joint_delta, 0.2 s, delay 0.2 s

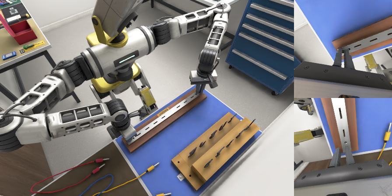R joints 113 47 -116 133 -85 73 -12, 313 -154 780, 1 0 -100, 100 8 1, 16. L joints 110 74 -114 135 91 -83 -154, 310 266 777, 1 0 -100, -56 -83 -1, 9. Torso joints 238. Base. Camera 631 -213 1439, -53 29 -79, 56 82 -7

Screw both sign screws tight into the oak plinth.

R507493483497499489499484 L497498498499500502498491 T498 B500500500
